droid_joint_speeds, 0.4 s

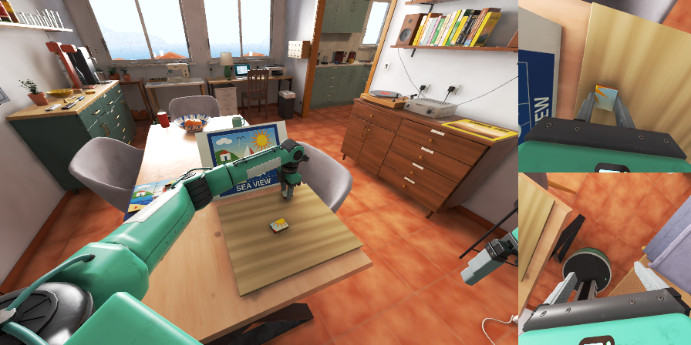R joints 101 65 -79 128 -73 103 -115, 425 -287 252, 0 0 -100, 0 -100 0, 110. L joints 71 23 -66 66 66 -97 -3, 735 180 41, 0 1 -100, -65 -76 -1, 37. Torso joints 532. Base. Camera 136 36 579, 74 34 -58, 41 -91 0

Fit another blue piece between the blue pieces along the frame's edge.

[0.00, 0.00, 0.00, 0.00, 0.00, 0.00, 0.00, 0.00, 0.00, 0.23, 0.05, 0.41, 0.09, -0.15, 0.44, 0.78, 0.001, 0.000, 0.000, 0.000]
